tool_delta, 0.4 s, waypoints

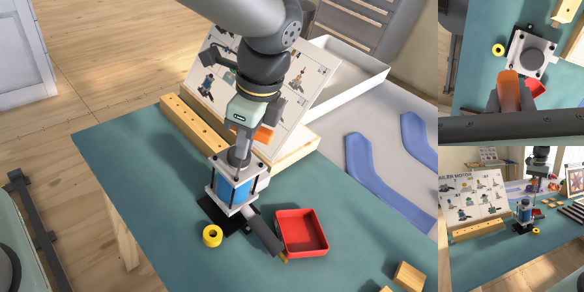R 81 384 383, 0 100 0, 46 0 89, 19. Camera 1474, 7 71 70, 100 -9 0

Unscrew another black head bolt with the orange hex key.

R501502498500500409481
